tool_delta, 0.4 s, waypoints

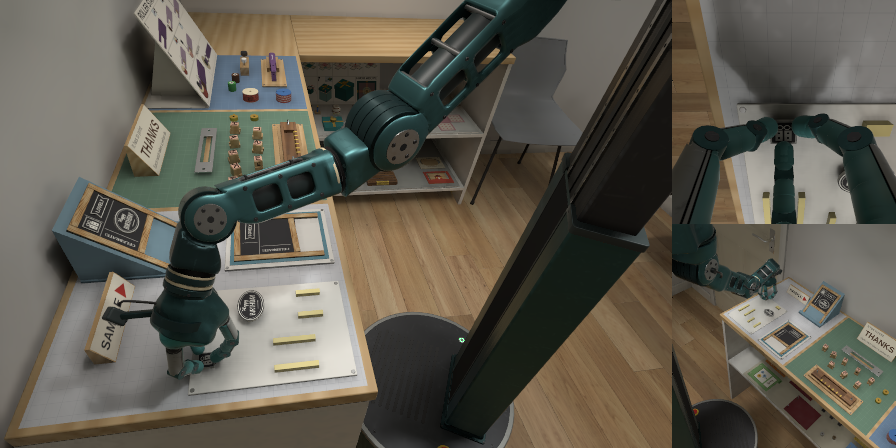R -162 575 310, 0 100 0, 36 0 93, 17, tips 0 -16 152, 15 9 153, -15 8 153. Base. Camera 1456, 5 68 73, 100 -7 0

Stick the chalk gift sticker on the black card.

R505518485500500500485t500504498i493496497m507496497 B500500500
